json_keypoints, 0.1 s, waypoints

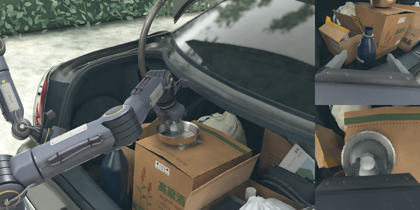R 707 -139 361, 45 5 -89, 10 -99 0, 38. L 479 97 240, 79 -52 -31, -55 -84 0, 110. Camera -360 -1311 1177, 58 70 -42, 78 -62 6
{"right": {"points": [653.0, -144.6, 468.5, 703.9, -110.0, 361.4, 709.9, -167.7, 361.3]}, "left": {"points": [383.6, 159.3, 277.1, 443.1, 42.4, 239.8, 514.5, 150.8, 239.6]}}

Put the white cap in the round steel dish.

{"right": {"points": [653.8, -145.0, 461.7, 704.7, -115.6, 354.5, 709.5, -162.1, 354.2]}, "left": {"points": [383.2, 158.7, 276.9, 443.3, 41.9, 239.8, 514.3, 150.9, 239.7]}}
